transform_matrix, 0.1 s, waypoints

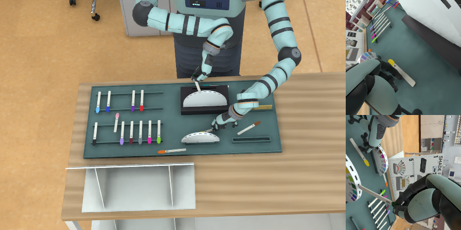R 499 4 222, 4 -64 -77, 98 19 -10, 0, tips 14 34 103, 17 46 103, 3 45 102. L 587 133 19, -3 10 -99, -28 95 10, 42, tips 13 -2 99, 13 -77 100, 5 -37 62. Base. Camera 1625 192 1605, -56 -14 -82, -17 98 -6
right matrix: -0.214 0.976 0.042 0.499 0.748 0.192 -0.635 0.004 -0.628 -0.105 -0.771 0.222; gripper: 0.000; thumb: 0.014 0.034 0.103; index: 0.017 0.046 0.103; middle: 0.003 0.045 0.102
left matrix: -0.958 -0.284 -0.030 0.587 -0.286 0.953 0.100 0.133 0.000 0.104 -0.995 0.019; gripper: 0.042; thumb: 0.013 -0.002 0.099; index: 0.013 -0.077 0.100; middle: 0.005 -0.037 0.062
base: 0.000 0.000 0.000

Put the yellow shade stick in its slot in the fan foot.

right matrix: -0.211 0.977 0.043 0.500 0.745 0.189 -0.640 0.004 -0.633 -0.103 -0.768 0.220; thumb: 0.015 0.039 0.102; index: 0.017 0.043 0.102; middle: 0.004 0.044 0.101
left matrix: -0.955 -0.293 -0.034 0.577 -0.295 0.950 0.101 0.130 0.002 0.106 -0.994 0.018; thumb: 0.012 -0.002 0.100; middle: 0.005 -0.037 0.063
base: 0.001 0.000 0.001
